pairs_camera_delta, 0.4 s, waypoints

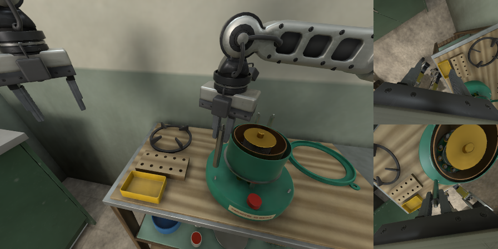R 86 26 352, 0 81 58, 83 32 -45, 17. L -289 -34 325, 0 82 57, 78 -36 51, 68. Base. Camera 453, 0 -82 -58

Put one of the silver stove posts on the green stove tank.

R: position x=+0 y=+9 z=-12 rotation rx=-0.5 ry=+0.0 rz=+0.2 grip=-8 | L: position x=+0 y=+0 z=+0 | base forward=+0 left=+0 turn_left=+0.0
